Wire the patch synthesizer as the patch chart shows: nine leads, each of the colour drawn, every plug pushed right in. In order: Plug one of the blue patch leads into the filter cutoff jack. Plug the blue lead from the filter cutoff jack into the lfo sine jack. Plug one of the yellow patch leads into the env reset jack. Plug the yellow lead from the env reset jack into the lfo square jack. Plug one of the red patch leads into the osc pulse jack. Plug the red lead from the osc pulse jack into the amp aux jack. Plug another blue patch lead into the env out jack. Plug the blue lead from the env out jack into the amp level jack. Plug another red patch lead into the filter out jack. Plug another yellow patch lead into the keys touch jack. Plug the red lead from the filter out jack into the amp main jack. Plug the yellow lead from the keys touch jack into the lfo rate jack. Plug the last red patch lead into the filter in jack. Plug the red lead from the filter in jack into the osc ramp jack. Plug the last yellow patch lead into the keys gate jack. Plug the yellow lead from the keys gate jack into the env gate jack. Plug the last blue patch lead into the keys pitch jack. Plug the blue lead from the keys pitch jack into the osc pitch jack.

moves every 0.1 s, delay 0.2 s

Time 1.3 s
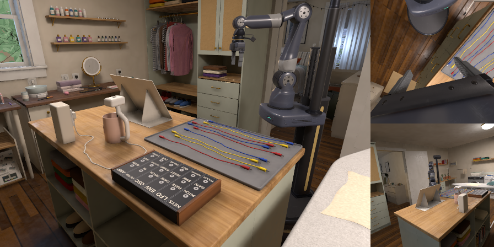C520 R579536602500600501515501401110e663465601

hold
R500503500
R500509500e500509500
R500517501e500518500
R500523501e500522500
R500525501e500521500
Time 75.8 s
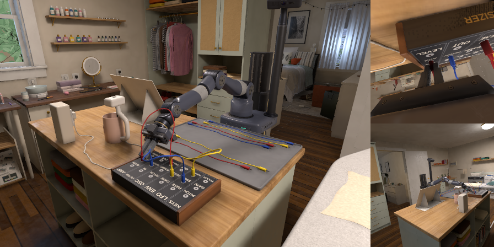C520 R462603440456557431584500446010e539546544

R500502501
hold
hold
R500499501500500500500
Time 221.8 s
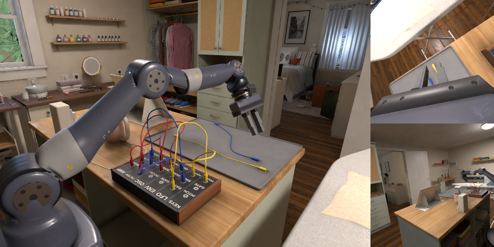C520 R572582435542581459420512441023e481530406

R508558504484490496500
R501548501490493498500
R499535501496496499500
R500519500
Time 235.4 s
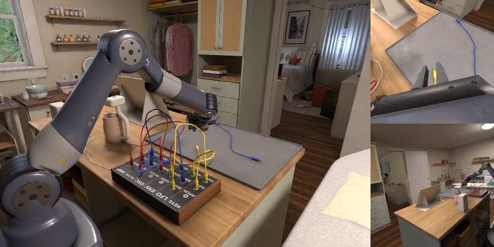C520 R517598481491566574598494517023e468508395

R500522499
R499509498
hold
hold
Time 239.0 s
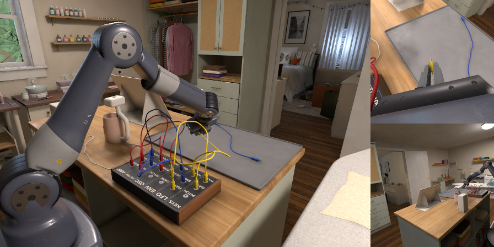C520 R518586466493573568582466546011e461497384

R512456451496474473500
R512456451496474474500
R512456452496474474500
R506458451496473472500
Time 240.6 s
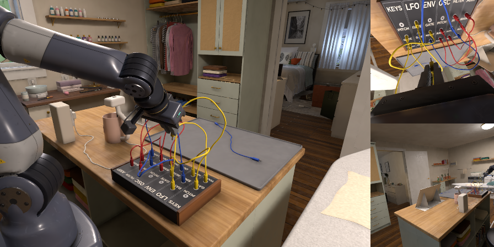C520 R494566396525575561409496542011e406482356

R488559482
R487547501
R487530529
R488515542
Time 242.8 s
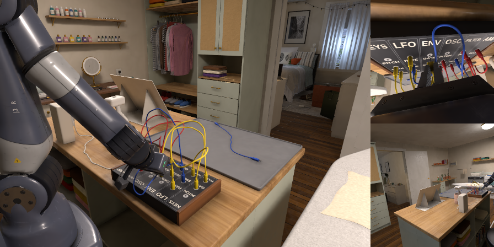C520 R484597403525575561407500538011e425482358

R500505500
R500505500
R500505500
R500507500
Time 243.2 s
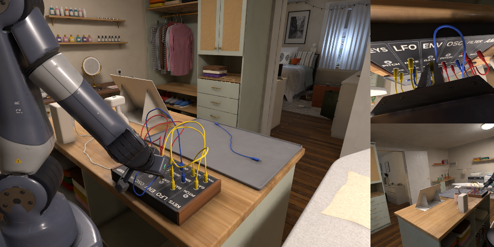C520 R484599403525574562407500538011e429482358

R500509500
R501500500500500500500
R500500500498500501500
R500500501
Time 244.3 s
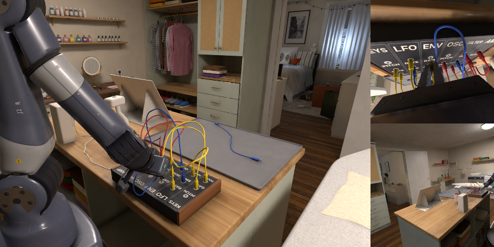C520 R484599403525574562407500537011e428482358

hold
hold
R500498500
R500496500
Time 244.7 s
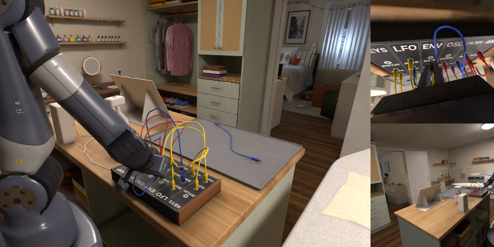C520 R484599403525575562407500537011e428482358

R500495500
R500495500
hold
hold
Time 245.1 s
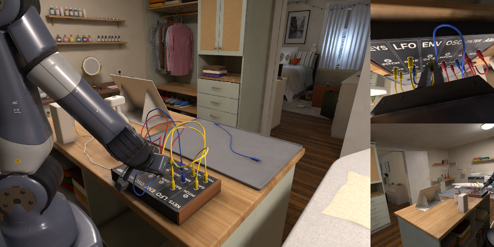C520 R484598403525575561407500538011e425482358

hold
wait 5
R500502499
R499504499501500500500
R500505499
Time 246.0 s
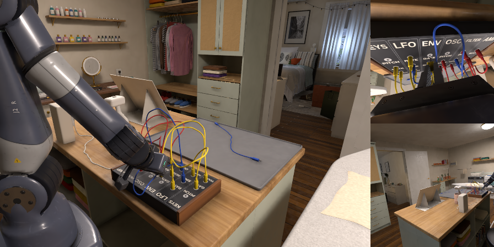C520 R484598403525575562407500537011e426482358

R500505500
R500505500
R500506500
R500506500
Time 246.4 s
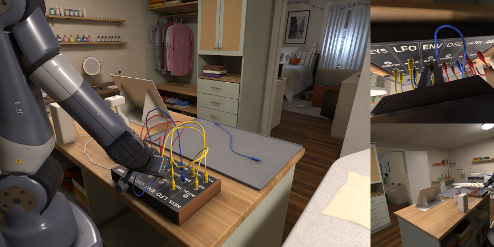C520 R484600403525574562407500537011e429482358

R500506500
R500506500499500501500
R500507500
R500508500
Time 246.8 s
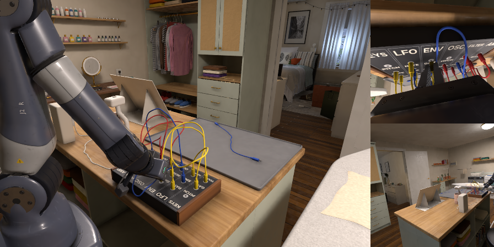C520 R484602403525574562407500537011e431483359

R500508500
R500506500
R500503500
R500501500499500500500
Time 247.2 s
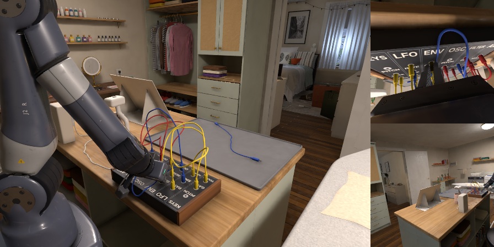C520 R484603403525574563407499537011e433483359

R500500501
hold
hold
hold
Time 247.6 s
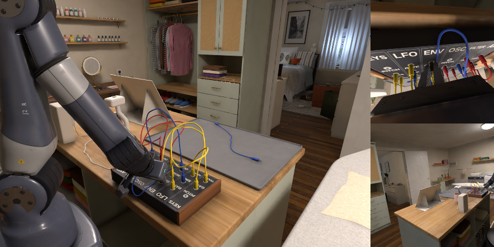C520 R484603403525575562407500538011e433483359

R500500500500500500518
hold
R501499500
hold
hold
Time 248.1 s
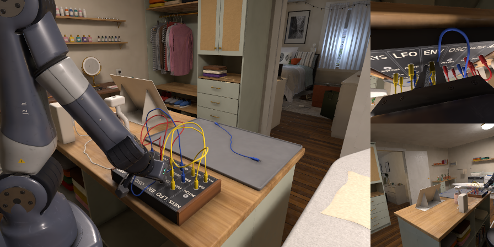C520 R484603403525575562407500538026e433483359

hold
R498494494
R494482485
R491470473
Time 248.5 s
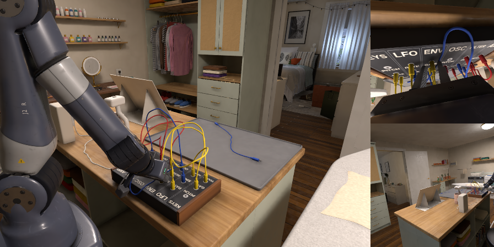C520 R484602402525575562407500538029e431483359

R490462462
R494462453
R502467445
R511474441497498500500
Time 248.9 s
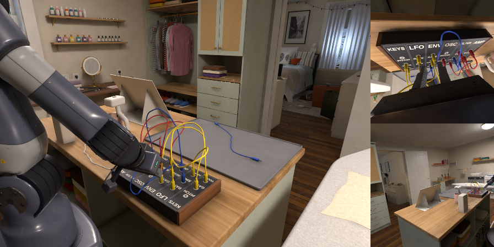C520 R480587387526574562407500538029e407482357

R518478439494496499500
R527477452488492497500
R537472473482487494500
R543468499479485493500
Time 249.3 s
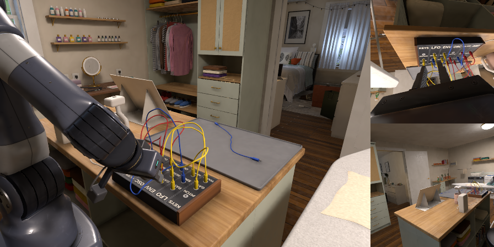C520 R488576363524579557405505532029e410482360

R542468523481487493500
R540468538483488493500
R539469542484489494500
R540469542485489494500
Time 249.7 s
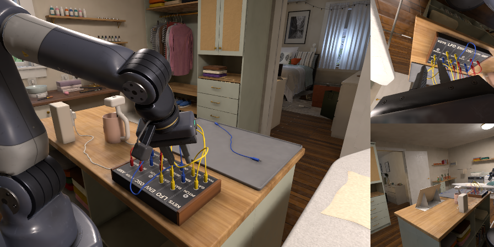C520 R506562370522590537403521508029e413482357

R540469542485489494500
R539471542485489494500
R540473543485488493500
R540483544484487493500
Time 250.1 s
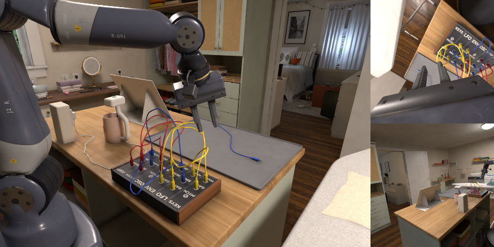C520 R523549388525595518405528485029e426482358

R540499546482487493500
R538517546482487493500
R533532542483488493500
R530541540484488493500
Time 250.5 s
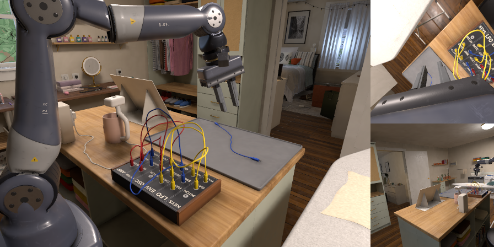C520 R540547408533594499414530460029e445487370

R529543538485489494500
R529544539484489494500
R529545539484488493500
R528544538485488494500
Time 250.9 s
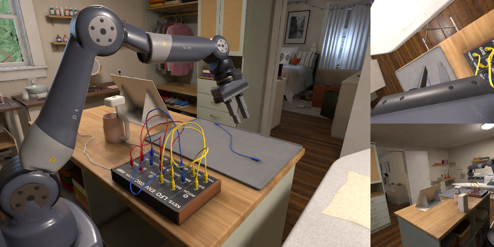C520 R553565426543589483425524439029e460498387

R528544537484488494500
R528545538484488494500
R528545538484488494500
R526546533485489494500
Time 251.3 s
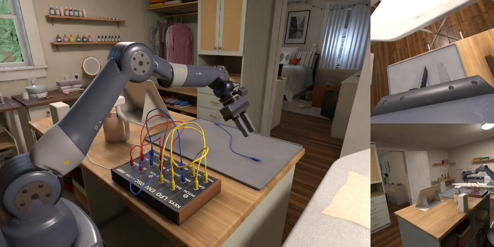C520 R565584443554579471439513422029e472518405

R522548526487490494500
R516544517490492496500
R510535508495496498500
R506522502
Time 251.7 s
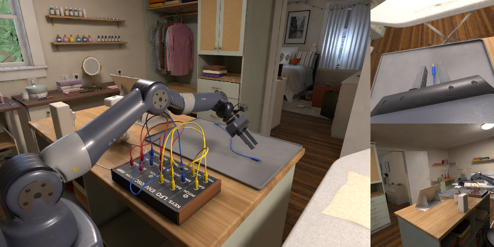C520 R575604456564568465452501413029e478543418

R502510500
hold
R500499499
hold
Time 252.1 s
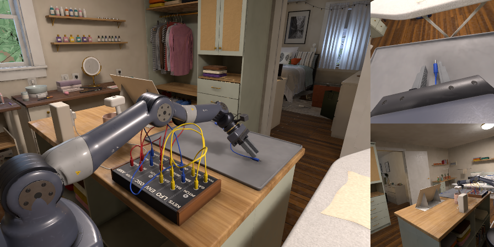C520 R576610456565567465453500412029e479549419

hold
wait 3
R499499498
hold
hold
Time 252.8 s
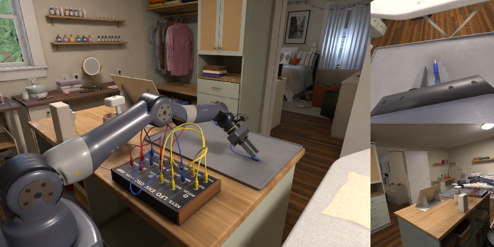C520 R576610456565567465453500412029e480549419

hold
R499501497
R498503496
R498504496
R499504498
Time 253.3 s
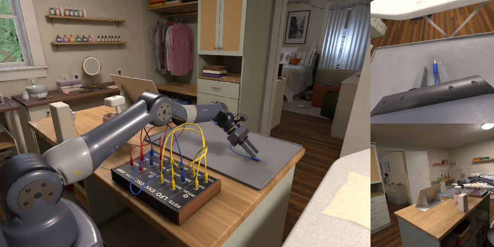C520 R576610456565567465453500412029e479547419

R500506499
R500507499
R500506499
R499504499
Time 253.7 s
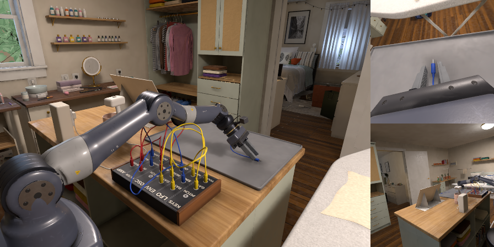C520 R576613455565567465453500412029e480548419

hold
hold
hold
hold
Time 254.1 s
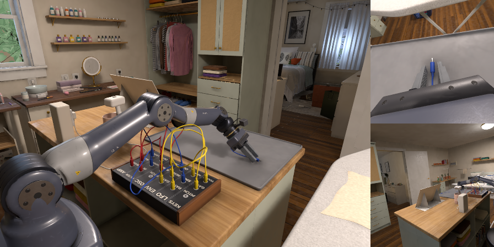C520 R576614455565567465453500412029e480549419

hold
R500500499500500500471
hold
hold
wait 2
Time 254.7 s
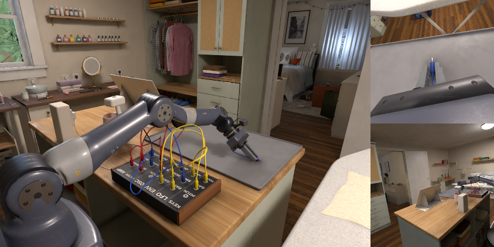C520 R576614455565567465453500412011e480549419

hold
R499492498501500500500
R496477495502501501500
R494463485507504504500
R492457471514508509500
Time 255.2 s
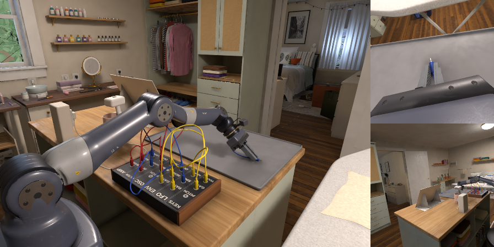C520 R575612455565568465452500412011e479545418

R493462457519510512500
R495473446520511513500
R496482439519511513500
R496487437518511512500
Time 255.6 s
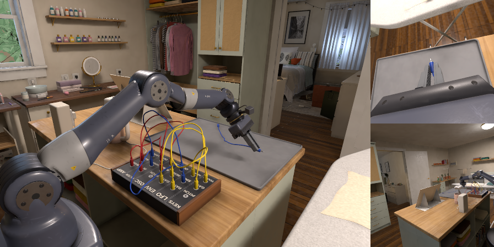C520 R573596441552582474442512420011e478522402

R496489438518510511500
R496489437518510512500
R491490438518510512500
R484492440518511512500
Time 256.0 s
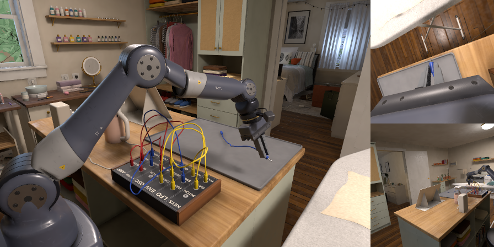C520 R571591414533594492427521435011e478509382

R474494442519511512500
R465497447519510512500
R459499450519510512500
R456500453518510512500
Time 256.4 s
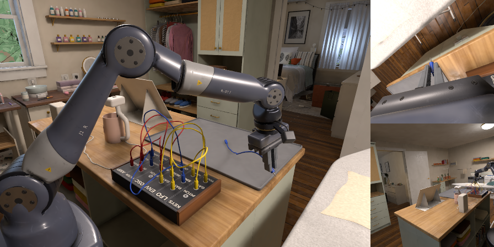C520 R563588388517597515414522454011e473501364

R454501454518510512500
R454501455518510512500
R451504464519511513500
R446508481521512515500
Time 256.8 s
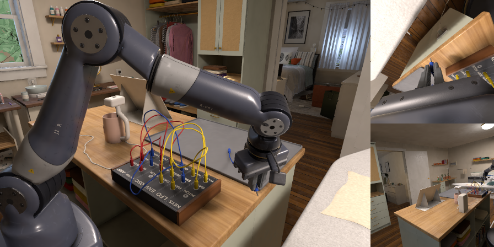C520 R544589368505591540405516474011e465495350

R446511505519510513500
R452513530513507509500
R456513545507504505500
R461510548
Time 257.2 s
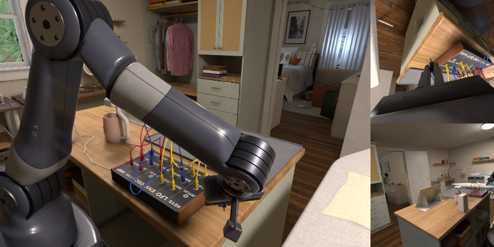C520 R521592364498577564400503493011e459492345

R468508541
R477506530
R486504518
R493502507
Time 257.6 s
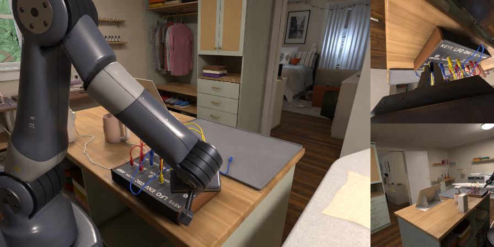C520 R506596382498574567400501496011e452488352

hold
hold
hold
hold
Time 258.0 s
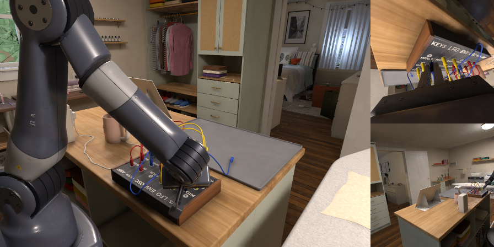C520 R503597385498574567400500496011e451488352

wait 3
R500500501
hold
R501500501
hold
hold
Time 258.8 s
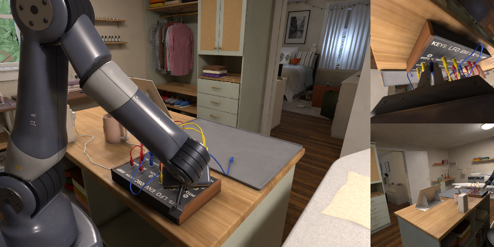C520 R504597386497574567400500496011e451488352

hold
R499501500
R500503501501500501500
R501505501
R501505501
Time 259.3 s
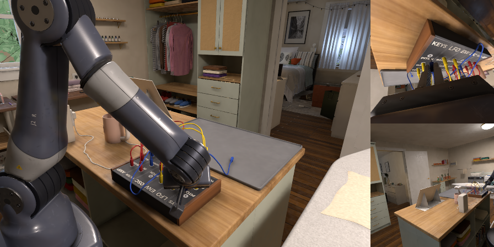C520 R504598386497574567400500496011e452489352

R500505500
R499505500
R500505500
R500506500499500500500
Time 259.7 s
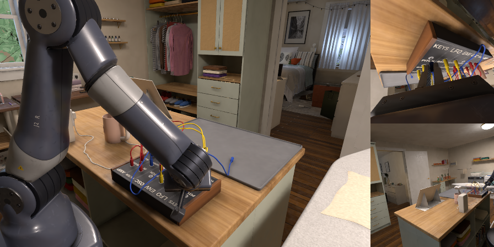C520 R504600386497573568400500496011e455489352

R501506499
R500507499499500500500
R500506499
R500507499
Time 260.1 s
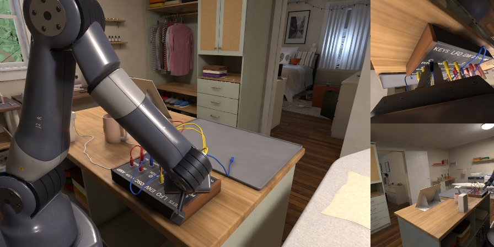C520 R504602386496573568400499495011e456490352

R500509499
hold
hold
R501503499
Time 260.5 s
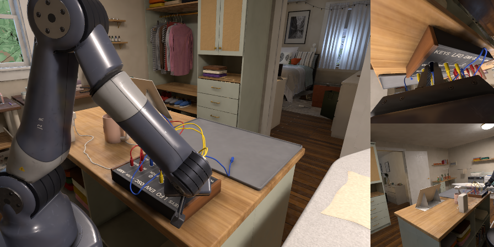C520 R504603386496573569400499495011e458491352

R501501500
hold
hold
hold
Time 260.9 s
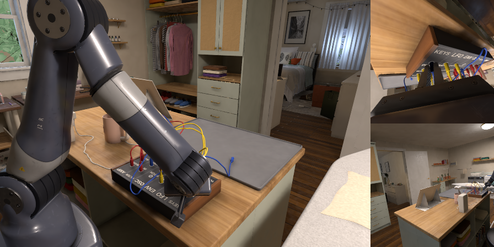C520 R504603386496573568400499495011e457491352

R500500500500500500500
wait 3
R500500500500500500512
R500500500499500500500
hold
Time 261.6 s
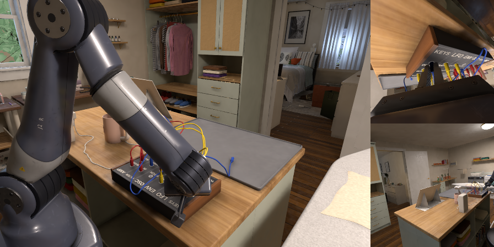C520 R504603386496573568400499495011e457491352

R500500500
R500497497
R500486487
R501474476501500500500
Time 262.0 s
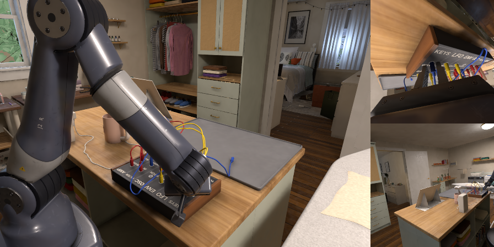C520 R504603386496574567400499495023e457491352

R503465465
R509461458500500500500
R520464453498500500500
R534473457495502501500
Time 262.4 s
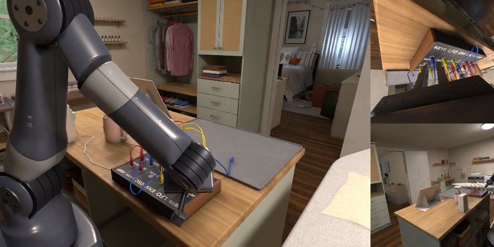C520 R505591374496573568400499495023e449487348

R547484471492504502500
R556493490490504502500
R557502514490504501500
R555508531490505501500
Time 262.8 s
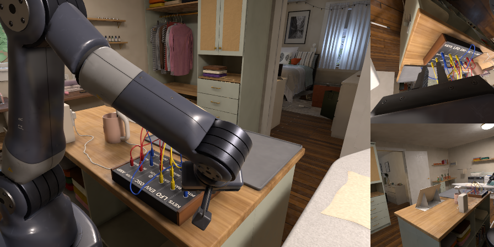C520 R521581359497579562400497499023e456491345

R554510538490505501500
R553510539491505501500
R553511540491505500500
R550511541491504500500
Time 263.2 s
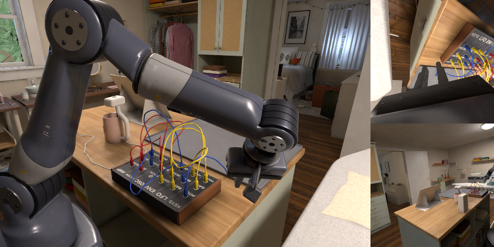C520 R545584371499587549400495506023e471499352

R544511545490504501500
R534512551490505501500
R515512559490505500500
R496511562490505500500
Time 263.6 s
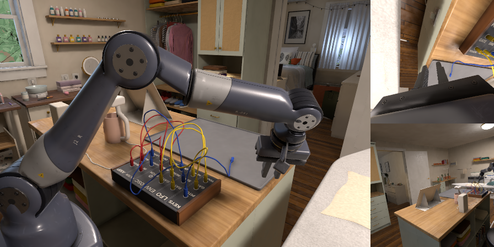C520 R566589389500593536401495513023e485512363

R483509563490505500500
R478509560491504501500
R476509559492504501500
R476510559491504501500
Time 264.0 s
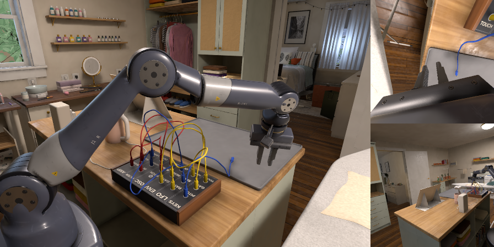C520 R564593415501598522402497521023e484515380

R477509559491504501500
R479513556492504501500
R484522548492504501500
R490530537493503501500
